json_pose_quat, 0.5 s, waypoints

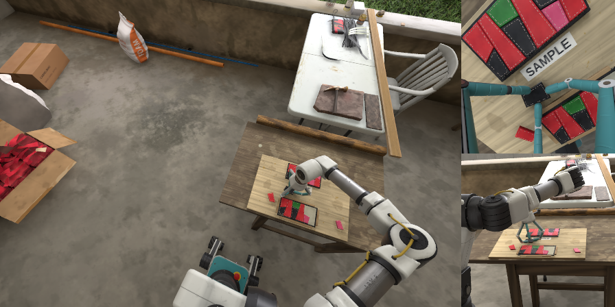R 583 -153 -1, 0 0 -100, -90 -44 0, 32, tips 0 -22 167, 19 11 167, -20 12 167. Base. Camera 183 18 1025, 43 18 -89, 39 -92 -1
{"arm": {"position": [0.583, -0.153, -0.001], "rotation": [0.001, 0.849, -0.529, 0.002], "gripper": 0.032, "thumb": [0.000, -0.022, 0.167], "index": [0.019, 0.011, 0.167], "middle": [-0.020, 0.012, 0.167]}, "base": [0.000, 0.000, 0.000]}

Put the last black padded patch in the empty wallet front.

{"arm": {"position": [0.583, -0.152, 0.009], "gripper": 0.017, "thumb": [0.000, -0.018, 0.165], "index": [0.014, 0.010, 0.164], "middle": [-0.015, 0.008, 0.164]}}
